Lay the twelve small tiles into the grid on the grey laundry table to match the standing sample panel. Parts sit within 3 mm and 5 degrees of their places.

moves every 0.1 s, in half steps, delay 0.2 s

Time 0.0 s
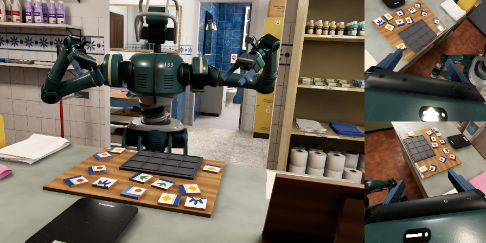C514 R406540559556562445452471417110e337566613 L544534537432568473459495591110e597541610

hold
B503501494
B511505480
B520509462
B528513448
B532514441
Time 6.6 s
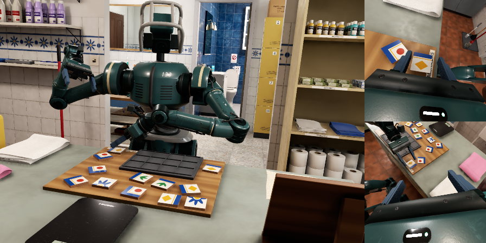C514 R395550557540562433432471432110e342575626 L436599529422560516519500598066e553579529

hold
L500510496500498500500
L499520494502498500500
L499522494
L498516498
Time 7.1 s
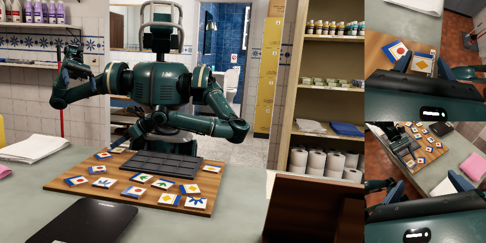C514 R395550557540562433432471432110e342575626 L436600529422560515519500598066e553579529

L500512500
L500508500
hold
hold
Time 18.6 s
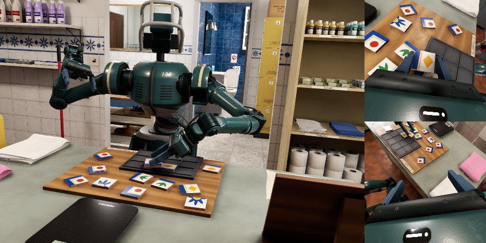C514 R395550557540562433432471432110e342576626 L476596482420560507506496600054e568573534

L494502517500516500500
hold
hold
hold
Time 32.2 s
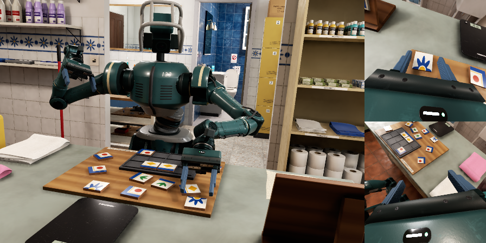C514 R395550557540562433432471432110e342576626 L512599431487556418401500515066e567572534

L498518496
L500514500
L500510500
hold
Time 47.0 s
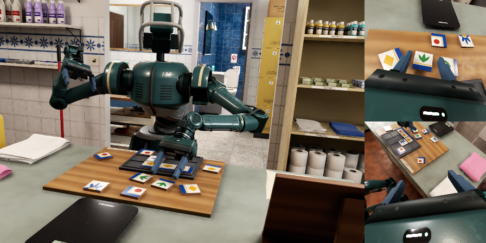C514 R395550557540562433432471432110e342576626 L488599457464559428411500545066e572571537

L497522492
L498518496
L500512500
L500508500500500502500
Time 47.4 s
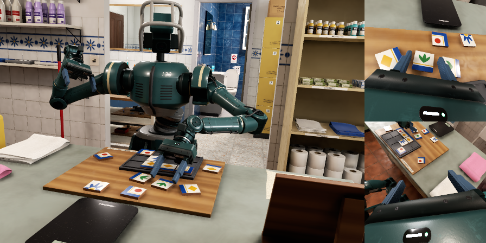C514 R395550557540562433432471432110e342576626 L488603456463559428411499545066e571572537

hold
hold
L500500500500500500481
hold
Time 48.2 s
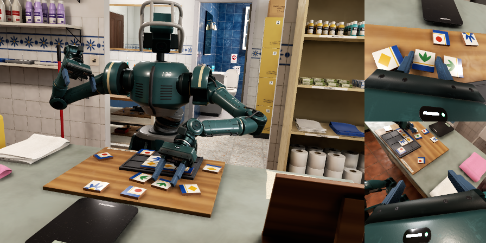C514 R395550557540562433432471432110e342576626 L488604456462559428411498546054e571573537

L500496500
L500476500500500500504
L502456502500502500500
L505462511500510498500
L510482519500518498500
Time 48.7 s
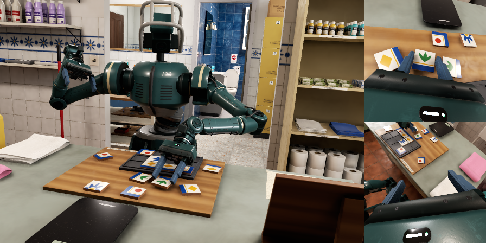C514 R395550557540562433432471432110e342576626 L488601456462559428411498546054e571572537

L513490530498528498500
L516490538498536498500
L517490540500540496500
L517490540500540496500
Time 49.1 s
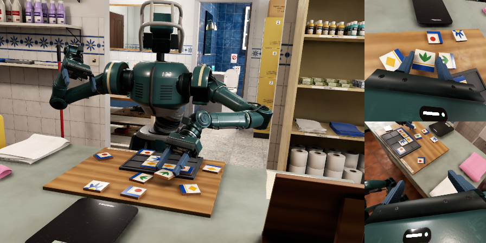C514 R395550557540562433432471432110e342576626 L490596461452559435420500560054e576568539

L518490538498540496500
L517494540498540496500
L517496540498540496500
L517498542498540496500
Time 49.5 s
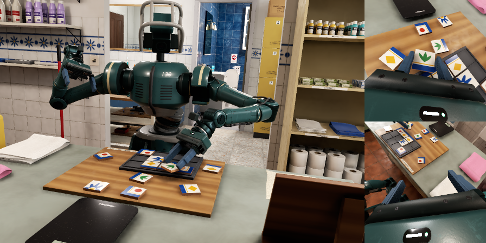C514 R395550557540562433432471432110e342576626 L494594470435561454444503583054e585560547

L517500542498540498500
L517502542498540498500
L517504540498540498500
L517506540498540498500
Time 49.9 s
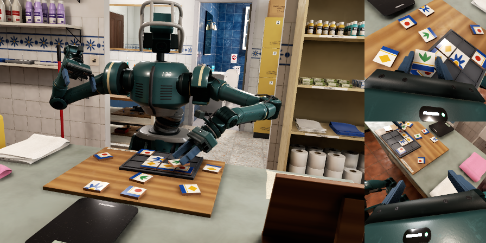C514 R395550557540562433432471432110e342576626 L498594480426562474470505595054e588559551

L517506542496540498500
L519508543496540498500
L519508541496538498500
L518510538498538498500
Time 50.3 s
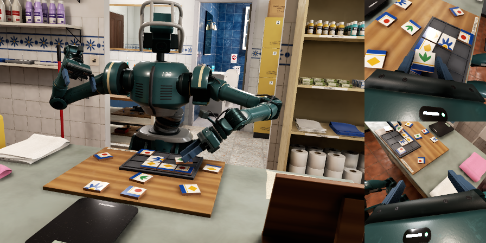C514 R395550557540562433432471432110e342576626 L502595487422562492496507600054e589560552

L514508532498530498500
L510504521498520500500
L505502511
hold
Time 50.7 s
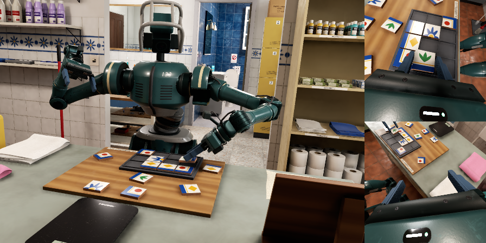C514 R395550557540562433432471432110e342576626 L506597495423563510520509598054e589561552

hold
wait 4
L500508500502502500500
L500516500
L498516500
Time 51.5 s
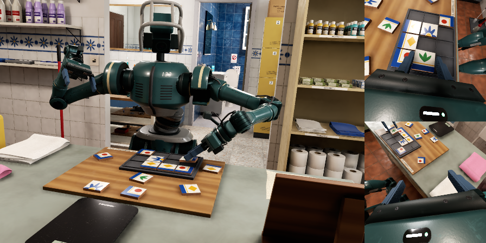C514 R395550557540562433432471432110e342576626 L506597496423563512522509597054e589561552

L500510502
L500506504
L498502504
L498502502
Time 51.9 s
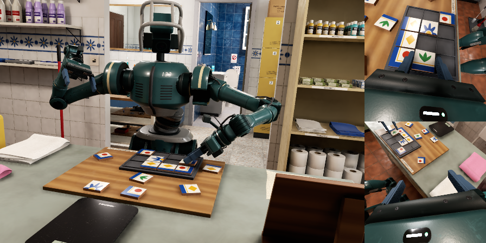C514 R395550557540562433432471432110e342576626 L506600496423563513523508597054e589562552

L500502500500500500510
L500502500500500500508
hold
hold
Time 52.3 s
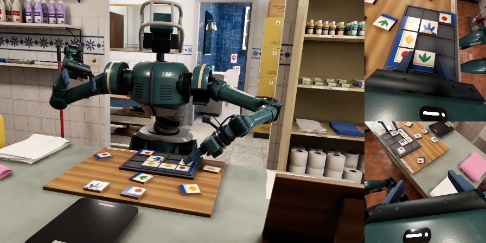C514 R395550557540562433432471432110e342576626 L505600496423563513523508597063e589562552

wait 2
L500486500500500500504
L508474499502500500500
L545474493506506501500
L584484488510514501500e500488496
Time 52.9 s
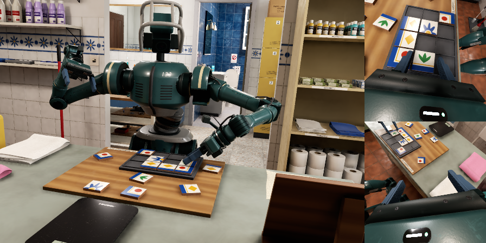C514 R395550557540562433432471432110e342576626 L505600496423563513523508597066e589562552

L602504486510518501500
L596522487510518501500
L561520493508512501500
hold
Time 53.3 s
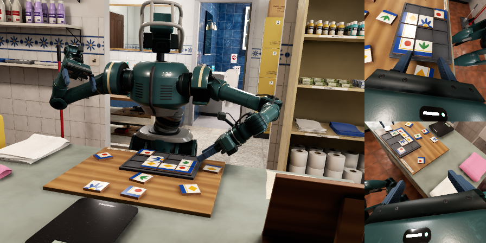C514 R395550557540562433432471432110e342576626 L523597493425561524532502595066e588560551

L502502500500502500500
hold
hold
hold
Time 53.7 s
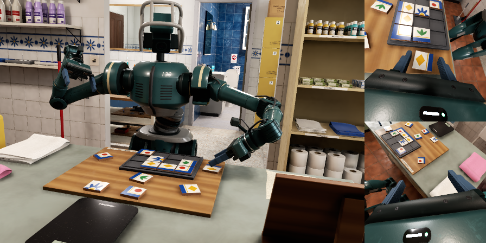C514 R395550557540562433432471432110e342576626 L528599493425560529536500593066e588561550

hold
L494510501
L490520503502500500500
L492522503
L496518502
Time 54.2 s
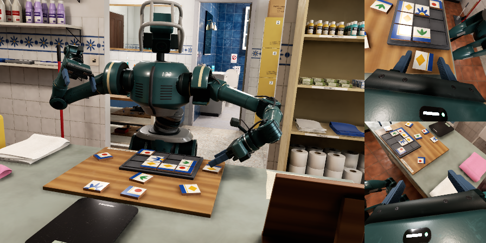C514 R395550557540562433432471432110e342576626 L528600493425560529536500593066e587561550

L500514500
L500510500
hold
hold
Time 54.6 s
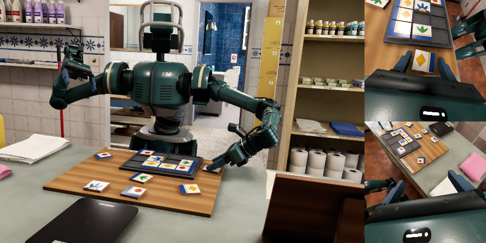C514 R395550557540562433432471432110e342576626 L527604493425560529536499593066e587563549

L500498500500500500481
hold
hold
hold
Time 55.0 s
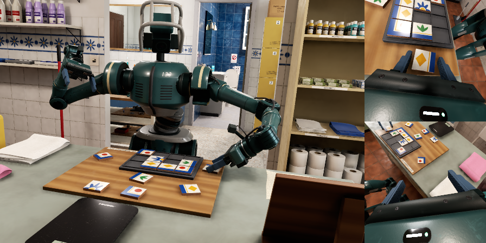C514 R395550557540562433432471432110e342576626 L527604493425560529536499593061e587563550

L500496500
L500476500
L496458502500500500504
L479462512498498500500
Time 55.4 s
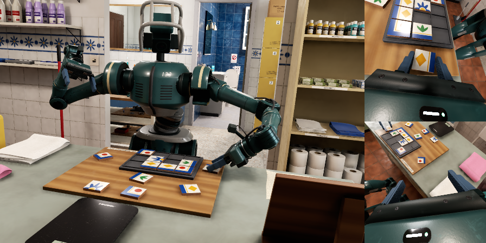C514 R395550557540562433432471432110e342576626 L527604493425560529536499593054e587563550

L457476521498496500500
L436484531496494500500
L421484539494492499500
L415488542494492499500
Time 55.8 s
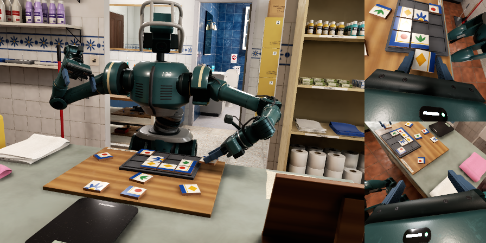C514 R395550557540562433432471432110e342576626 L522597496425560528535500594054e589560551

L415492542494494499500
L415498542494494499500
L415504542494492497500e495500491
L415510542494492497500e490504485
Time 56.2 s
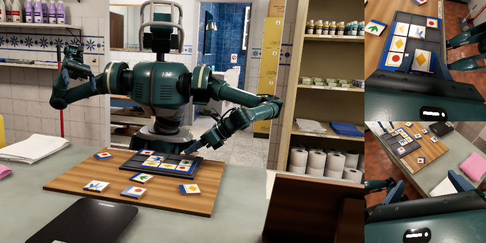C514 R395550557540562433432471432110e342576626 L502594506425563520529505596054e590560553

L419512539494492499500e484510480
L436510531
L457506521498496500500
L479504510
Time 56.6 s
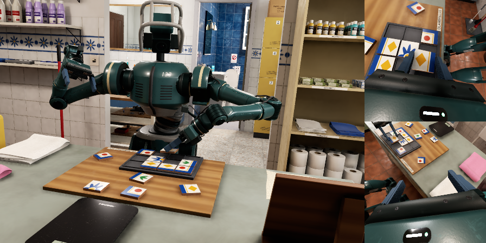C514 R395550557540562433432471432110e342576626 L486596514425564514524508597054e588561551

hold
hold
hold
hold
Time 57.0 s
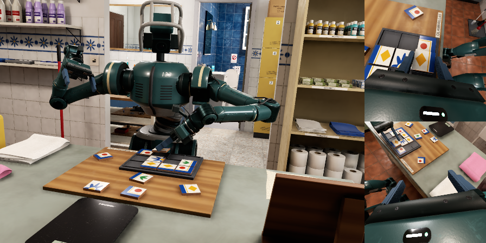C514 R395550557540562433432471432110e342575626 L480597517425565512522509597054e586562549

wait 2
L500508500
L500518500502502500500
L500518500
L500510500
L500504504
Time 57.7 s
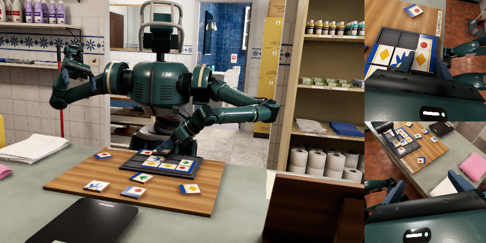C514 R395550557540562433432471432110e342576626 L480599516425565512523508597054e586563549

L497502506
L498502504
L500502502500500500510
L500502500500500500508
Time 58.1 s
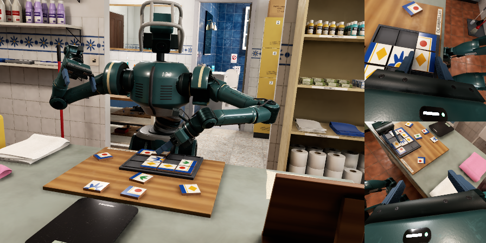C514 R395550557540562433432471432110e342576626 L480600517425564513523508597054e586563549

hold
L500500500
hold
hold
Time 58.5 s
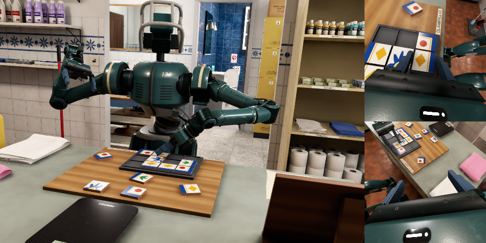C514 R395550557540562433432471432110e342576626 L480601517425564512523508597062e586564549

L500486500500500500504
L496476500
L480478498500508496500
L458488495499516492500
L439492491499522488500
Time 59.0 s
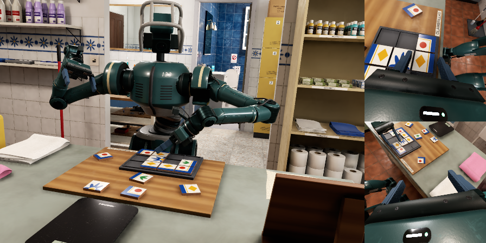C514 R395550557540562433432471432110e342576626 L480598517425564513523508597066e586563548

L425492489499526488500
L421494489498530486500
L421498489498530486500
L421500489495530487500
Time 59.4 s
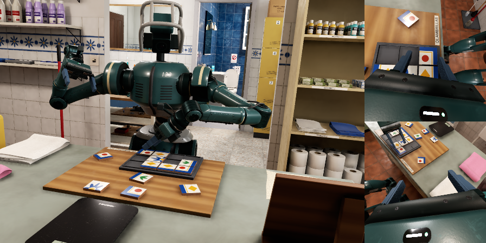C514 R395550557540562433432471432110e342575626 L468596515432570523538506592066e572566535

L421502491495530487500
L421506489493530487500
L421510489493530487500
L421514489493528489500
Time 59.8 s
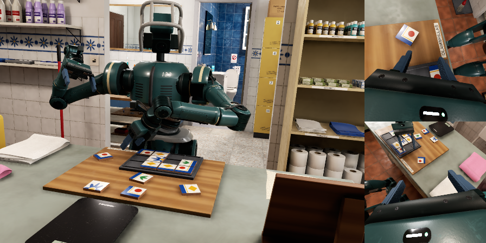C514 R395550557540562433432471432110e342575626 L450596513447577536559503581066e548565522

L425514489491528489500
L443512491493522491500
L462508496495514493500
L482504498496506498500
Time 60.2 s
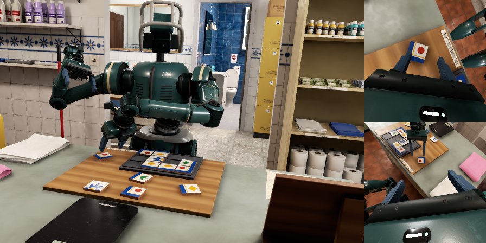C514 R395550557540562433432471432110e342575626 L434598511463583542576501565066e522562517

hold
L500500498
hold
hold
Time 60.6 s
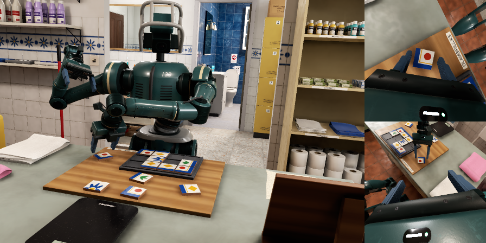C514 R395550557540562433432471432110e342575626 L428599510468585542580500560066e514560518

hold
L498510502
L495520505
L497522506
L498518502
L500514500
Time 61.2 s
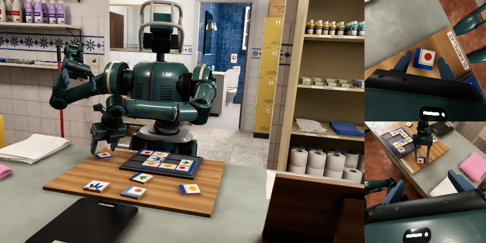C514 R395550557540562433432471432110e342576626 L428601511468585542580500560066e514561518

L500508500
L500504500
hold
L500500500500500498481
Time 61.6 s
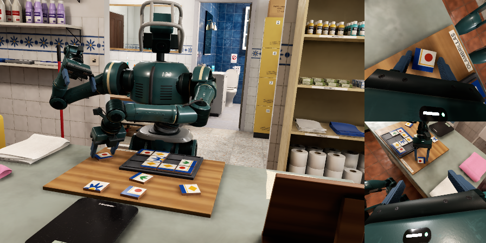C514 R395550557540562433432471432110e342576626 L428605511468585542580500560066e514563518

hold
hold
hold
hold
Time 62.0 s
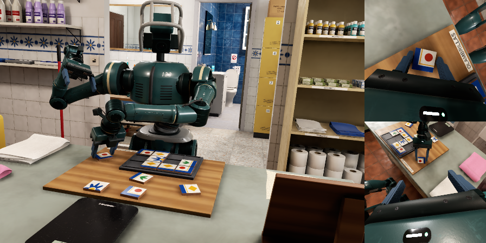C514 R395550557540562433432471432110e342576626 L428605511469585542580499560055e514562518

hold
L500488500
L500464500500500500504
L506458501500494500500
L516476500500486500500
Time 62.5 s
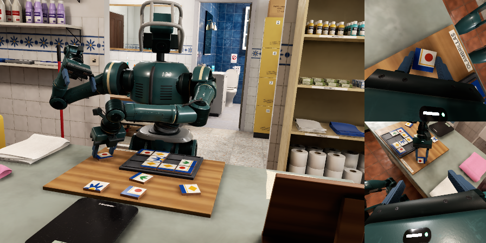C514 R395550557540562433432471432110e342576626 L428604511469585542580499560054e514562518

L528492499500476500500
L538494498500468500500e571496496
L544494499502464500500
L547492497502462500500
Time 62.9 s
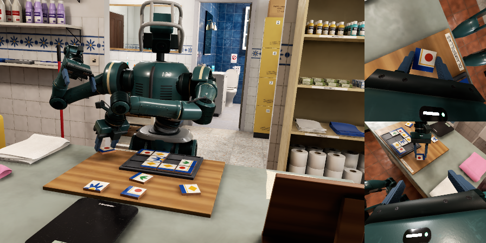C514 R395550557540562433432471432110e342576626 L431598511465585538573500568054e520560517

L545494497500462498500
L544494499500464498500
L544494499502464498500
L547494497502462500500
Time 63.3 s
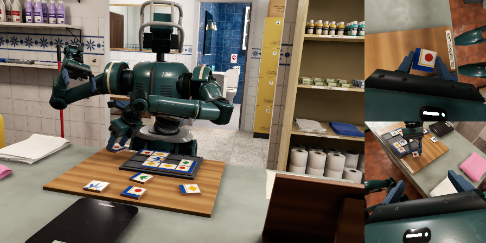C514 R395550557540562433432471432110e342576626 L441597510456586527552499586054e536559518

L547496497500462500500
L547496497500464498500
L546496499502464498500
L547496497502462498500
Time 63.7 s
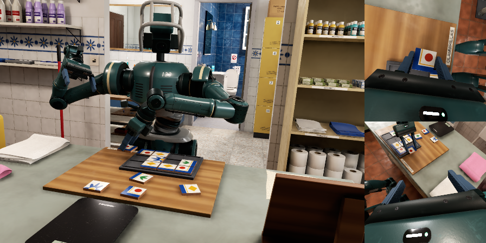C514 R395550557540562433432471432110e342576626 L451596510450586514526499597054e550558521

L547498497502462498500
L547498497500462500500
L546500499500464500500
L546500499502464498500
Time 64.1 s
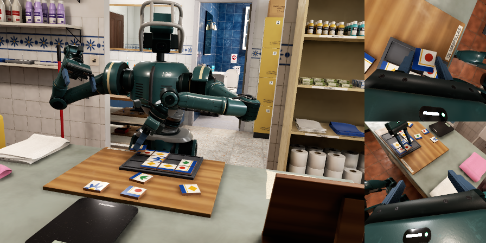C514 R395550557540562433432471432110e342576626 L462595509449586499494497600054e564556527

L547500497502462498500
L549500498502462500500
L549502498502462500500
L549502498500462498500
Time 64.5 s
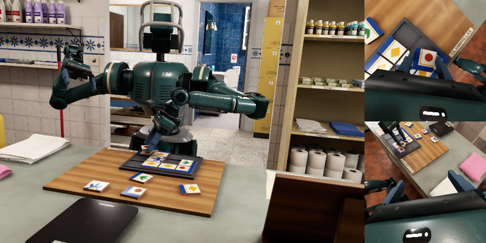C514 R395550557540562433432471432110e342576626 L472595509452586486466497594054e573555533

L549502498500462498500
L549502498502462500500
L549504498502464500500
L549504498502464500500
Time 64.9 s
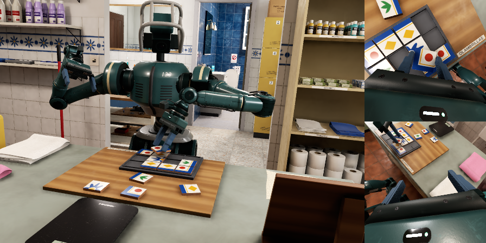C514 R395550557540562433432471432110e342576626 L481595509457587474444497583054e578555538

L548504500502462500500
L548504500500462500500
L548506500500462500500
L548506500502462500500
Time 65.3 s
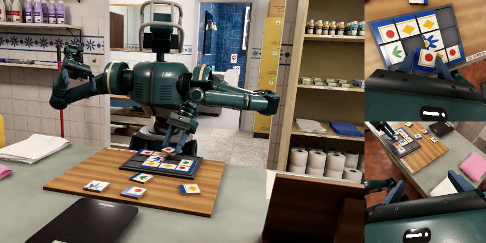C514 R395550557540562433432471432110e342576626 L492596508465587465423495564054e584554544

L548506500502462500500
L551506498502462498500e516488520
L544504499500468500500
L530502500500478500500
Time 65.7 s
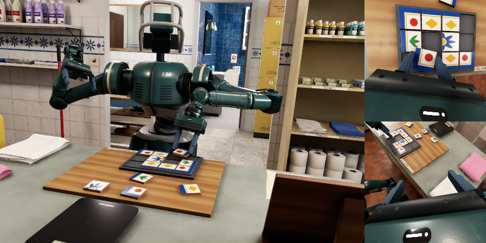C514 R395550557540562433432471432110e342576626 L504597508478587456407495536054e589552550

L518502500502488500500
L506502501502494500500
L502500500500498500500
hold
